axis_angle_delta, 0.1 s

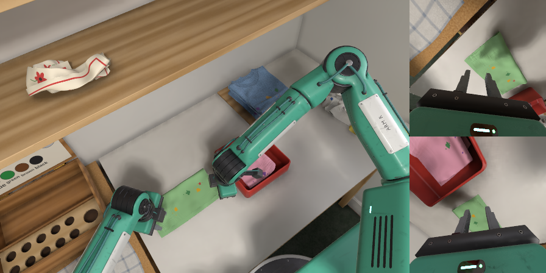R 477 70 84, 21 2 -98, -92 35 -19, 36. L 490 286 82, 1 -20 -98, 67 -72 15, 37. Base. Camera 134 279 938, 52 -26 -81, -53 -84 -7

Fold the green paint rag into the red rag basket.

right position: 0.0 0.5 0.1; rotation: 0.20 0.10 -0.97 8.7; gripper: 3.7
left position: 0.9 -0.7 0.2; rotation: 0.20 0.28 -0.94 3.9
base: 0.0 0.0 0.0
